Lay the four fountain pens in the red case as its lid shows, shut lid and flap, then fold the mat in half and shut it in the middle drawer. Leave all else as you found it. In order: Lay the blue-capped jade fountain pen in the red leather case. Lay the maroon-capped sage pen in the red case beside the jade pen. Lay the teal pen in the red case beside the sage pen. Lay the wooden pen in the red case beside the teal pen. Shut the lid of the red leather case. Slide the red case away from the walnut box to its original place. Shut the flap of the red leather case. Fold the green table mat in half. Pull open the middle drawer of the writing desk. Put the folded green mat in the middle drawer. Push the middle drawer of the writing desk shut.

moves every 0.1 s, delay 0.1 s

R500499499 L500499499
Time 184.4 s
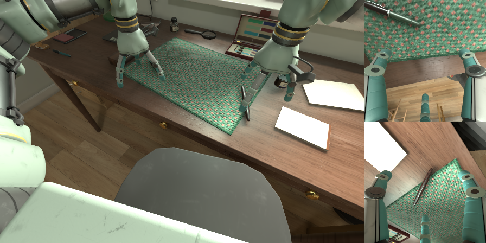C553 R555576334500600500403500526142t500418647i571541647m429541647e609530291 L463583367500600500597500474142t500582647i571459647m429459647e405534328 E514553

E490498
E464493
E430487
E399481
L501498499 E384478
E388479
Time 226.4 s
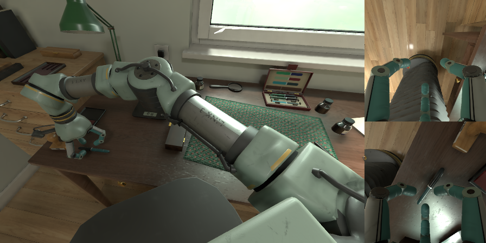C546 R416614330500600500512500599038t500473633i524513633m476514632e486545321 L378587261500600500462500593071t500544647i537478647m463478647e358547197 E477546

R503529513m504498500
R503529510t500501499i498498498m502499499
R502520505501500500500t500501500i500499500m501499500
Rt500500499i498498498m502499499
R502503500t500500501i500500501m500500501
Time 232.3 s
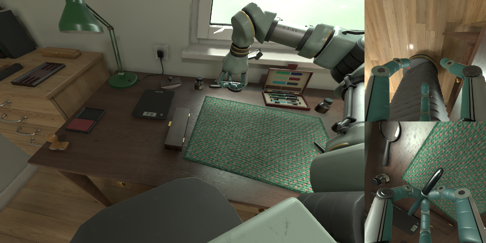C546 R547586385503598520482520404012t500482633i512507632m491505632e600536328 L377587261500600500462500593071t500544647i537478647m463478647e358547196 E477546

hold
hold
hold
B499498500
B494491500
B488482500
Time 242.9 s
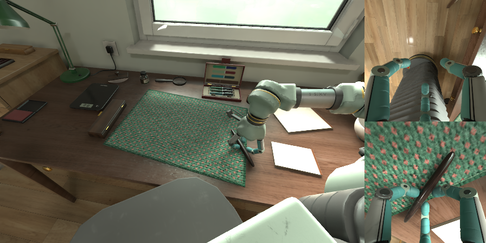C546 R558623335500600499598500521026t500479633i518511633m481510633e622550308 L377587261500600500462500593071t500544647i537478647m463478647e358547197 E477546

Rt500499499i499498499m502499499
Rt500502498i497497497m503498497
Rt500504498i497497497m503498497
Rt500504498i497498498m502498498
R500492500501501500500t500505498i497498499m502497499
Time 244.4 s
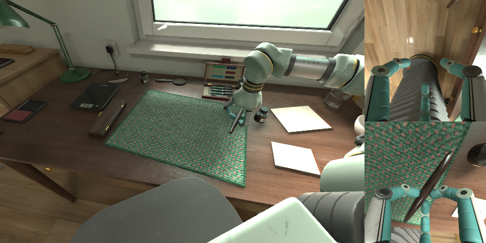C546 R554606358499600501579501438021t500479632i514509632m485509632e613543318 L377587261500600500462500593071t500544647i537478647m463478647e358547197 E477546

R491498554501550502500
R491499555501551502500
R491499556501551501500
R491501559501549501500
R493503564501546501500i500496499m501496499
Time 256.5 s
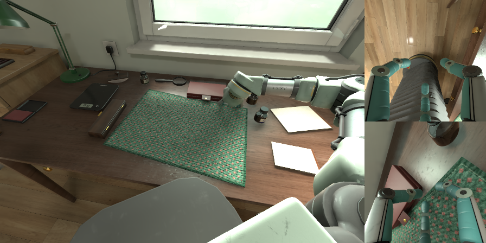C546 R557616398511578562486563423036t500486635i528516647m473516646e608556323 L377587261500600500462500593071t500544647i537478647m463478647e358547196 E477546

Rt500487509
Rt500486509
Rt500486508
Rt500492504
hold
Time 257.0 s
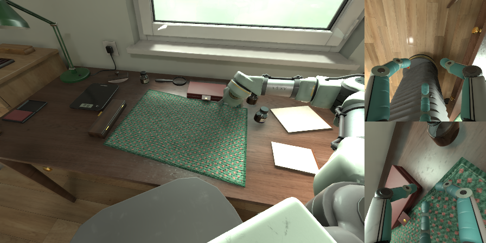C546 R557616398511578562486563423047t500470645i528516647m473516646e608556323 L377587261500600500462500593071t500544647i537478647m463478647e358547196 E477546

hold
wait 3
R496486500498500500500
R492474503496500501500e492486508
R484467514493500501500
R477469525491500501500
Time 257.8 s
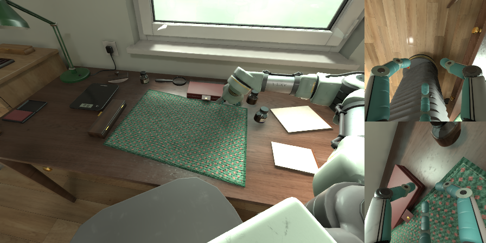C546 R555611399511580559486560421048t500468646i528516647m473516646e606553325 L377587261500600500462500593071t500544647i537478647m463478647e358547197 E477546

R471479537490500502500
R467488546490500502500
R467496550490500502500
R467499551491500502500
R473505544493500502500
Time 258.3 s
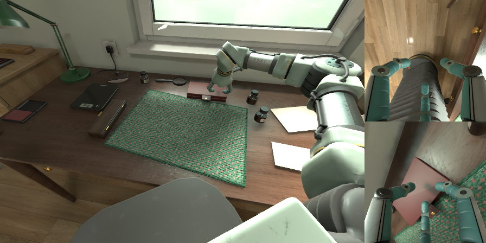C546 R543607416509588547485548414048t500468646i528516647m473516646e587550337 L377587261500600500462500593071t500544647i537478647m463478647e358547196 E477546

R480510536495500501500
R490515524497500501500
R496515515
R500511507
R503507502
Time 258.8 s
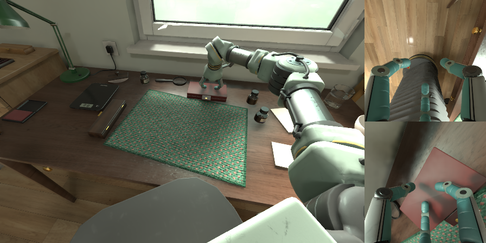C546 R538611426507590543484543411046t500468646i527515646m473515646e573553342 L377587261500600500462500593071t500544647i537478647m463478647e358547196 E477546

R509506500i501503501m498502501
R517506499i501505502m496503503
R525505499i502507502m496505503
R530506498i506508503m497507503
R532506497i509508503m500509502
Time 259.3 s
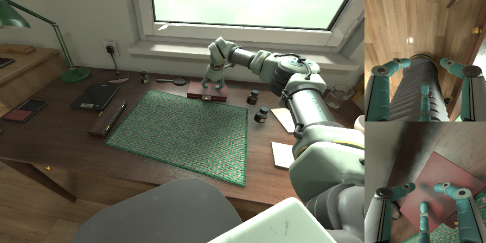C546 R543611426507590543484544411048t500468646i524517646m468514647e577553342 L377587261500600500462500593071t500544647i537478647m463478647e358547197 E477546

R532507497i513507503m504511501
R533507497
R533508497
R532508496
R529509496
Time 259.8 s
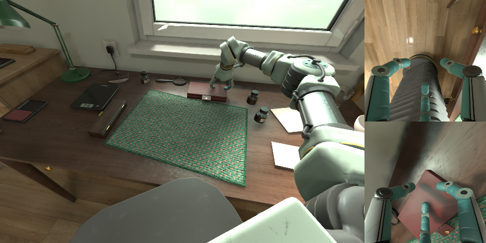C546 R553610426506590543484544411052t500468646i529518647m469518648e584553339 L377587261500600500462500593071t500544647i537478647m463478647e358547197 E477546

R523509497
R515506498i495496499m504498499
R510497496i492494498m506498498
R506488491m508498497
R502484476502500498500m507501498
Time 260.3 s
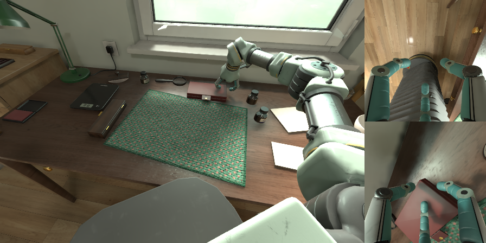C546 R558610424507590542484543411047t500468646i529517647m475515645e587553337 L377587261500600500462500593071t500544647i537478647m463478647e358547196 E477546

R499485458505500498500m501501500
R498492443506500498500m497501502
R498496438507500499500m495501502
R498499444506500499500
R498500454
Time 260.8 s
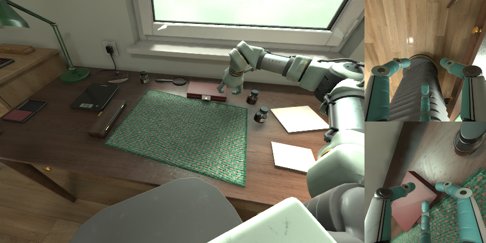C546 R557607406509586549485550415047t500468646i528517647m473516646e603551328 L377587261500600500462500593071t500544647i537478647m463478647e358547196 E477546

R498500469502500500500
R499499482501500500500
R500499491
hold
hold
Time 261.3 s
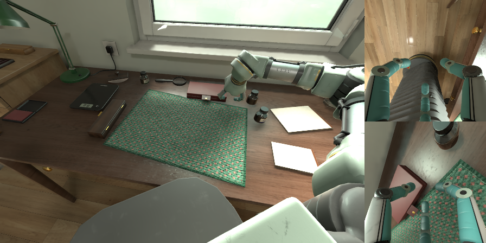C546 R557607398509585551485552416048t500468646i528517647m473516646e607551324 L377587261500600500462500593071t500544647i537478647m463478647e358547196 E477546

hold
R490498507502505503500
R478497516505511506500
R462495527507518511500e463502527
R451494535509523514500e452502532
R445494540511526517500
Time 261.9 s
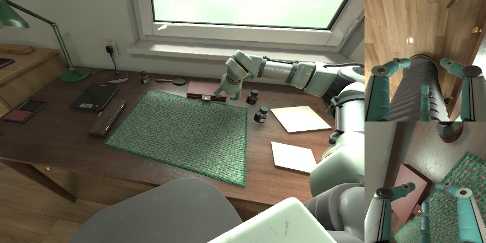C546 R550606403510584554472554421048t500468646i528517647m473516646e598552331 L377587261500600500462500593071t500544647i537478647m463478647e358547197 E477546

R442494541512527518500
R442494541512527519500e438508528
R442493541512526519500e434501526
R442494542512526520500e429495523
R442494542512525520500e427493519
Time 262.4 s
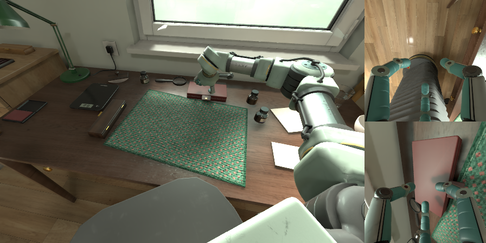C546 R527604420511577562434553446048t500468646i528517647m473516646e574553342 L377587261500600500462500593071t500544647i537478647m463478647e358548196 E477546

R443494542512525521500e422493515
R446497541512523520500e421499509
R460509533509517516500e433509505
R476522525506511510500e449516500
R492530515e469521498
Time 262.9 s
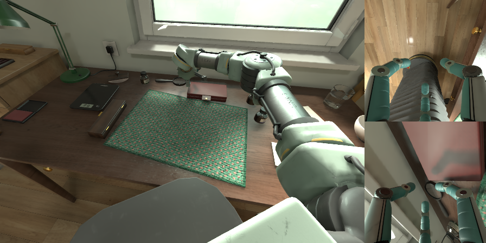C546 R507605436513571569411538477048t500468646i528517647m473516646e548553346 L377587261500600500462500593071t500544647i537478647m463478647e358547196 E477546

R502530508502502502500e483521499
R510520503e500514498
R517511499
R524503497
R528500496
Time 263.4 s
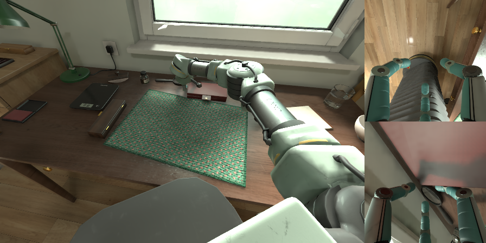C546 R508614439513570570409536481048t500468646i528517647m473516646e548557345 L377587261500600500462500593071t500544647i537478647m463478647e358547196 E477546

R531499496
R533499496i501497499
R533499496i501496499
R533498496i502496499
R531498496i502497500
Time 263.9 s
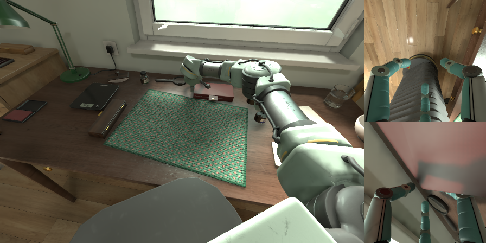C546 R520614438513570571409536481047t500468646i528515646m473516646e560557345 L377587261500600500462500593071t500544647i537478647m463478647e358547196 E477546

R528498497
R520499497i501500501
R510497498i499502501
R500490499i498504501
R494481500i497504501
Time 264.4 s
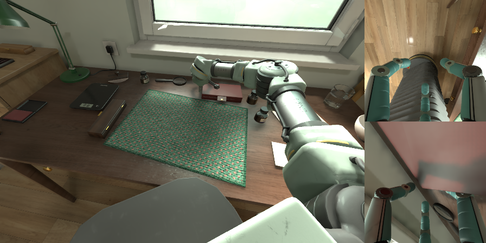C546 R528614437513570571409536481048t500468646i529516647m473516646e566556344 L377587261500600500462500593071t500544647i537478647m463478647e358547196 E477546

R496470496499497498500i498501500
R503466489497494495500i500499499
R517473475493486488500i501498499
R530486462489478481500e541473488
R539497451486472476500i501499500
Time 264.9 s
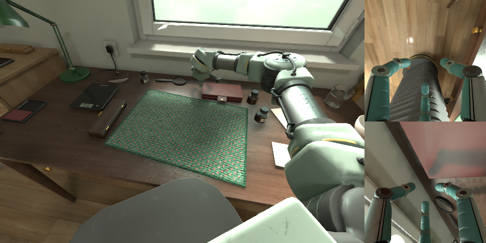C546 R529604433512572569414542472048t500468646i527517647m473516646e573548342 L377587261500600500462500593071t500544647i537478647m463478647e358547196 E477546

R543503447485468474500
R544506445485466474500
R544507445485465475500
R543506445485465476500
R541505447486467479500
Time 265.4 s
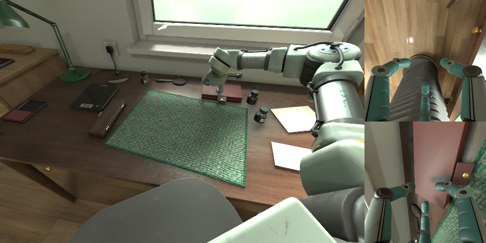C546 R545606413510580559453556432048t500468646i528516647m473516646e593541333 L377587261500600500462500593071t500544647i537478647m463478647e358547196 E477546

R534503456489474484500
R526501466493483490500
R516499479496491495500
R509498488
hold
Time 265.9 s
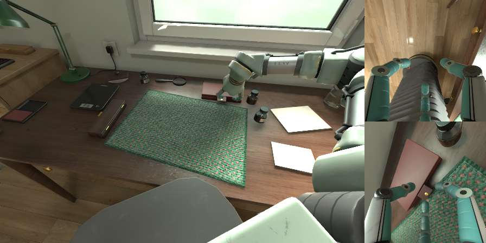C546 R556607398509585552484553416048t500468646i528516647m473516646e605540325 L377587261500600500462500593071t500544647i537478647m463478647e358547197 E477546

hold
hold
hold
R502500508495500500500
R504502516492499501500
R504509519491499501500
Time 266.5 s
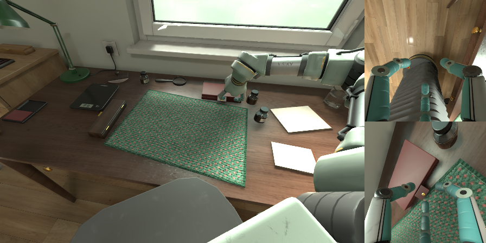C546 R557607398509586550485550415048t500468646i528516647m473516646e604540326 L377587261500600500462500593071t500544647i537478647m463478647e358547197 E477546

R503517517492499501500
R503519512492500501500
R503518509491500501500
R503512509490500502500
R503508509489500502500
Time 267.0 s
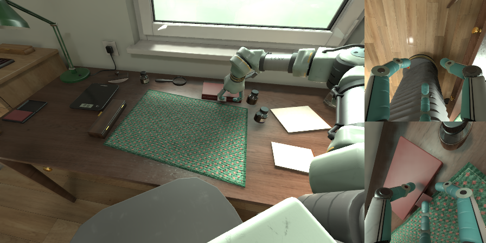C546 R558614404507592538485539409048t500468646i528516647m473516646e598542330 L377587261500600500462500593071t500544647i537478647m463478647e358547196 E477546

R502506507494500501500m499500500
R501506503499500500500
R501508500504500499500m498500501
R501510499507500499500t500499501m498498501
R501511499509500499500t500499502m498497501
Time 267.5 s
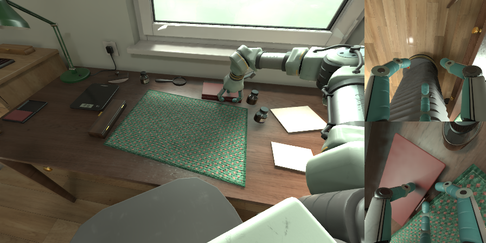C546 R559616406506594535485535408049t500468646i528516647m472518647e597543332 L377587261500600500462500593071t500544647i537478647m463478647e358548197 E477546

R501511499510500499500m500495500
R502511499510500498500t500501502m501493499
R502511499510500498500t500503501m502493498
R502511499511500498500t500507500m503493497
R502510500511500498500
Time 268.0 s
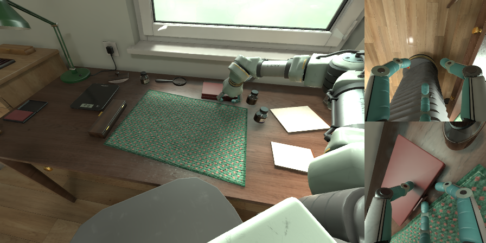C546 R558617407508587548486549414051t500464649i528516647m471515647e600545330 L377587261500600500462500593071t500544647i537478647m463478647e358548197 E477546

R502509499
R502507499
R502501496e501497499
R501494491t500506496m500503503e502494498
R500485484t500508494m501504503e505488495
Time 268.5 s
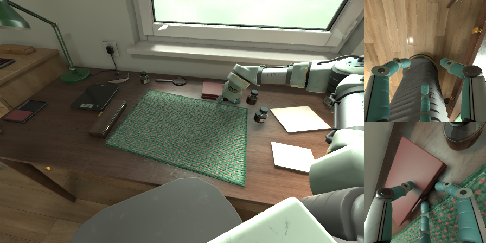C546 R558618407509582556487557419050t500465649i528516647m472514645e602546328 L377587261500600500462500593071t500544647i537478647m463478647e358547197 E477546

R498476479t500507494m500505503e509488492
R497472478t500504497m500501500e510488491
R497474481t500498502m500498499
R498483486t500496503
R499490492t500496503
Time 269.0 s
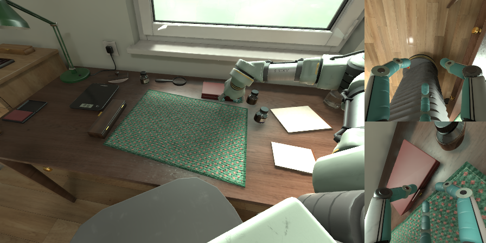C546 R557610399510583555487556418046t500471644i528516647m473517647e605542325 L377587261500600500462500593071t500544647i537478647m463478647e358547197 E477546

hold
hold
hold
R500498499
Rt500493503i506504502m493504502
Rt500480504i520512504m480512504
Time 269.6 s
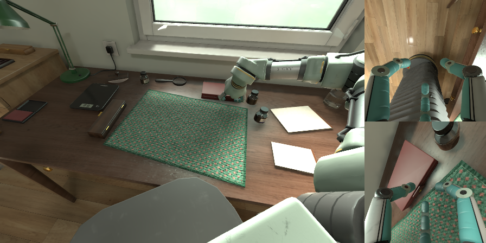C546 R557609398510583555487556418051t500467647i529517647m471517648e606541324 L377587261500600500462500593071t500544647i537478647m463478647e358547196 E477546

Rt500461502i533519502m466520501
Rt500461498i535520498m465520497
Ri525514496m475514496
Rt500485497
hold
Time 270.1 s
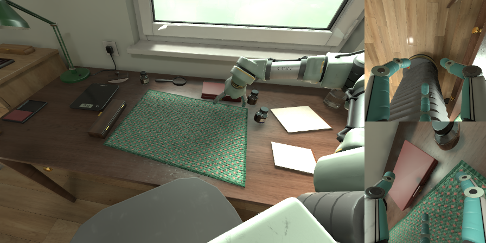C546 R557609398510583555487556418142t500420647i569540647m430540647e606541324 L377587261500600500462500593071t500544647i537478647m463478647e358547196 E477546

Rt500496499
Rt500506500i497498500m503498500 L502499500500499500500
R496498500499496497500t500513500i490494500m510494500 L512500506501496500500
R491496500497490494500t500512500 L525501515501492500500
R485495502495483490500t500509499i492495499m508495499 L542502527502487499500
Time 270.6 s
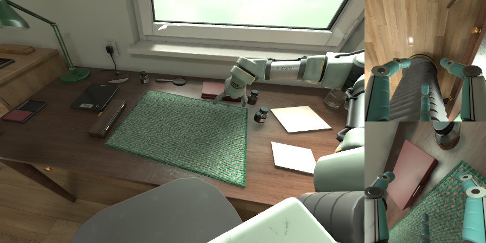C546 R556608398510583555491555417127t500428647i562536647m438536647e605541325 L380587263500600500459500591071t500544647i537478647m463478647e357547199 E477546

R480494502492478487500t500506499i492495499m508495499 L555502536502482499500
R477493503491475485500t500505500i491495500m509495500 L564503542503479498500
R475492503491473484500t500506500i490495500m510495500 L568504544503477498500
R475492502491472485500t500507500i490494500m510494500 L569504545504476498500
R475492502491471485500t500508500i490494500m510494500 L570504544503476497500
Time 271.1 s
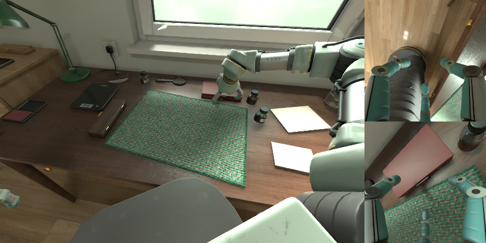C546 R547606399509587548528544415100t500439647i549528647m451528647e597536330 L403589278501600504437498577071t500544647i537478647m463478647e357548226 E477546

R475493502490471486500t500508500i490494500m510494500 L570504545503476497500
R474493503490471486500t500508500i496498500m504498500 L570504544503477497500
R474494503490471487500t500508500i496498500m504498500e471494513 L570504545503477497500
R474496503491470488500t500508500i497498500m504498500 L570504544503476497500
R474498502491470488500t500499500m503498500 L570504545503476496500
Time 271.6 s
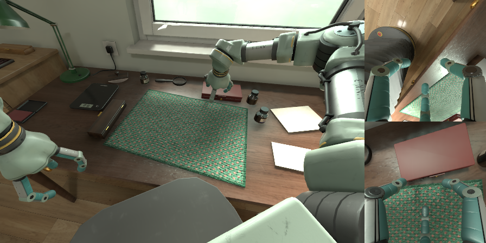C546 R537605400508592539566524429078t500451647i540523647m460523647e586531335 L430591296502600508416498554071t500544647i537478647m463478647e370552261 E477546

R475500502491470489500t500507499i487493497m513492497 L570504545504476496500
R475502502491470489500t500504500i499500500m501499500 L569504544503477496500
R475504502491469490500t500505500m498501500 L569506544503477496500
R474505502491469490500i505503501 L568508544503477496500e560508549
R474506502491469491500 L568513544503476495500e559509542
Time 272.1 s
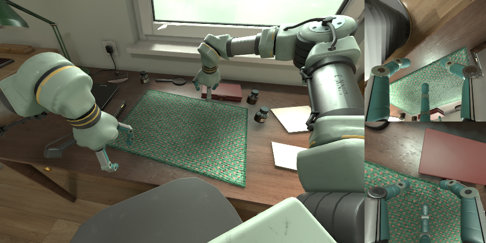C546 R527606401508595531592506460070t500456646i537521647m463521646e575530339 L457593314504599512403501524071t500544647i537478647m463478647e392556286 E477546

R474506502491469491500 L566519543503476495500e559512536
R475506502491468492500 L564526541503477495500e557515530
R475506502492469493500 L561532539503477495500e556517525
R476505502492470494500 L557535537503478495500e553518520
R480503501494475495500 L547531530503482496500e545513515
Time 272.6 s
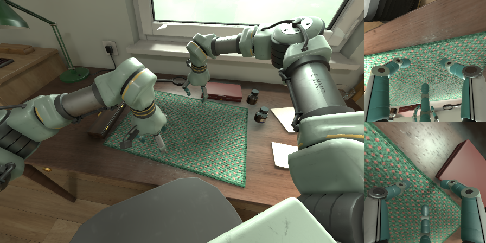C546 R518609402507597522600493501071t500457646i537522647m462521646e563532342 L483603331505599516400506493071t500544647i537478647m463478647e415561298 E477546

R485502500495481496500 L535524522502486497500e533508510
R490500499497488498500 L521515513e519505505
L511507506501495498500e509504502
L504502502
hold
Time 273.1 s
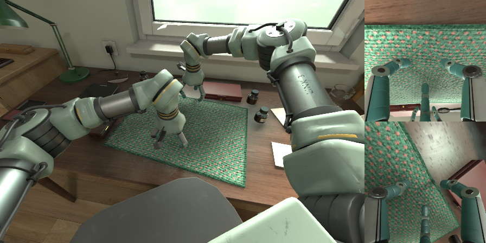C546 R513610402506598518598490519071t500457646i537522647m462521646e558533343 L492610337506598518402510480071t500544647i537478647m463478647e424563300 E477546

hold
R500499499
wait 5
R499498498
hold
hold
R499509497 L499511499
R499520496501499499500 L499522499
R500527496 L499529499
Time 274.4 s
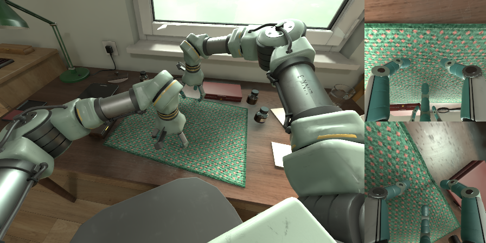C546 R513612402506598519598490519071t500457646i537522647m462521646e557535343 L492611337506598519402510480071t500544647i537478647m463478647e424565300 E477546

R500525498 L500527500
R500516498 L500518499
hold
hold
hold
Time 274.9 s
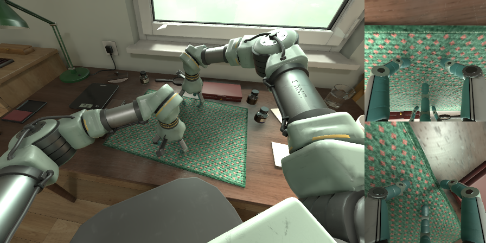C546 R513619402507598519597489520071t500457646i537522647m462522646e557538344 L492619337506598519402510480070t500544647i537478646m463478647e424569299 E477546

R500500499 Lt500499499i501500500
hold
Rt500504500i496498500m503498500 Lt500495500i497502500m504502500
R500500498t500505500i496497500m504498500 Li496503501
Ri496497500 L499501498m504503500
R499501497t500505500i496497500m504497500 L499502497t500495500i496503500m504503500
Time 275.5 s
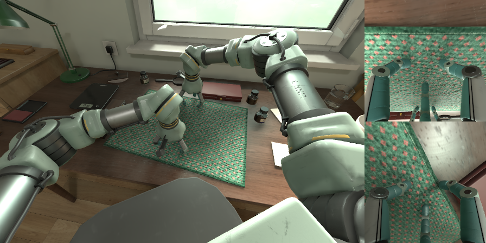C546 R513619402507598519597489520064t500460646i534520647m465521646e557538344 L492619337506598518402510480064t500540647i535479647m466480647e424569300 E477546

Rt500505500i495498500 Lt500495500i496503500m504503500
R499501497t500505500i495498500m504497500 L498502497t500495500m505502500
R499501497t500505500i495498500 L499502497t500495500i496503500m505502500
R500501496t500505500i496497500m503497500 L499502497t500495500i497504500m505502500
Rt500505500i496497500m503497500 L499502496t500495500i497504500m504503500
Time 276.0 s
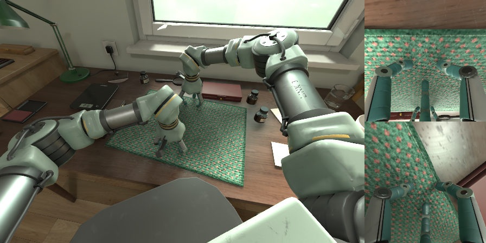C546 R513620401507598519597490520052t500466647i527516647m469520646e557538344 L492620337506598519402510480052t500534647i530481646m473484647e424570299 E477546

R500501496t500505500i496497500m503497500 Lt500495500i497504500m504503500
Rt500505500i496497500m503497500 L499502496t500495500i497504500m504503500
R499501496t500505500i496498500m503497500 Lt500495500i497504500m505503500
Rt500505500i495498500m503496500 L498502496t500495500i497504500m505503500
R500501496t500505500i495498500 Lt500495500i497504500m505503500
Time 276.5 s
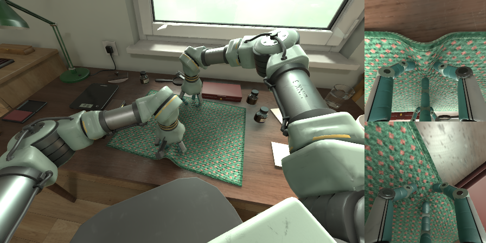C546 R513620401507598519597489520040t500473647i522513647m473518646e558538344 L492620336506598519402510480038t500527646i526483646m479488647e423570299 E477546

Rt500505500i495497500m503496500 L498502496t500496500i497504500m505503500
R500501496t500505500i496497500m503497500 L499502496t500496500i497504500m505503499
Rt500505500i495497500m503497501 L499502496t500496500m505503499
R499501497t500505500i495497500m503497501 L499502496t500496501i497503501m505503500
R499501497t500505500i495497500m503496500 L499502496t500496500i497503500m504502500
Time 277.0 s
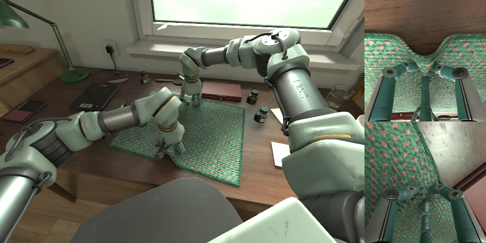C546 R513620400507598519597489520028t500479647i515509647m477516647e558538344 L491620335506598519402510480026t500521646i521486646m485491647e423570299 E477546

R499501497t500506500i495497500m504495500 L499502496t500495500i497504500m505503500
R499502496t500506500i495497500m504495500 Lt500495500i497504500m506503499
Rt500506500i495497500m504496500 L499502496t500495500i497504500m506504499
R500502497t500507499i495497499m504496499 L499502496t500495500i497504500m507504499
R500502497t500507499i494497499m504496500 L499503496t500495500i497504500m507504499
